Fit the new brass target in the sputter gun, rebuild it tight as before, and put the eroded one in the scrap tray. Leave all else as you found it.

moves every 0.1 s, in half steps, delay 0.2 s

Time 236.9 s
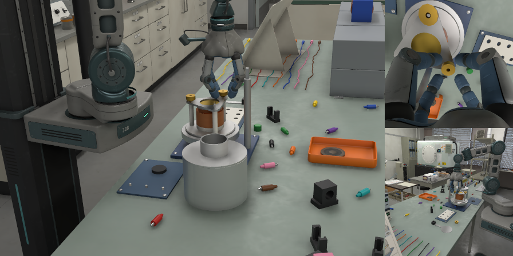C523 R516605558500600500567500574038t500471658i528500657m500528657r472500657e448517548

R499500498500380500500
R499500498500380500500
R500500500500380500500
R501500502500382500500t500506500i494500500m500495500r506500500
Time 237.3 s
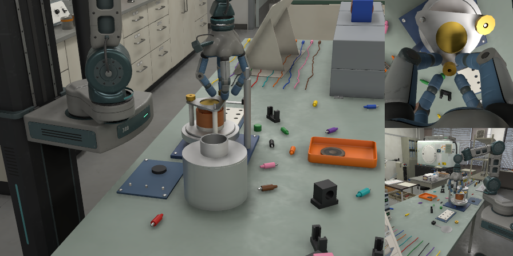C523 R516605557500600500484500599038t500471658i528500657m500528657r472500657e448517547

R500498500500392500500t500512500i488500500m500489500r512500500
R500498500500410500500t500513500i488500500m500489500r512500500
R500500500500446500500t500506500i495500500m500491500r505500500
R500500500500486500500t500502499i496500498m500498499
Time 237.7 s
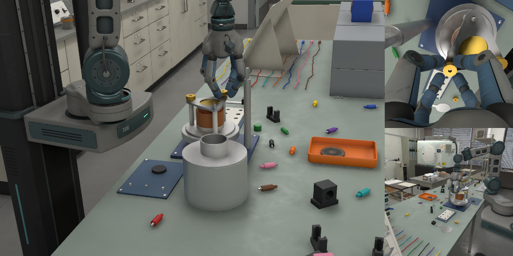C523 R516605558500600500416500555024t500480658i522500658m500522657r479500658e449518546

R500502500500534500500t500506496i489500494m500491495r509500495
R500502500499576498500t500512493i481500490m500483490r516500491
R500500500499602498500t500514492i478500488m500479489r520500489
R500500500500614500500t500513493
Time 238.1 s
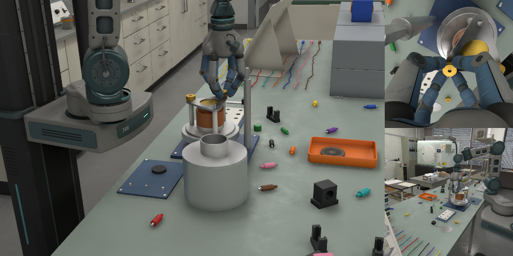C523 R516605557500600500418500557020t500482658i520500658m500521658r481500657e449518546

R501500502502618499500r518500491
R500498503500620500500e500500497
R500498503500620500500
R501500502500620500500
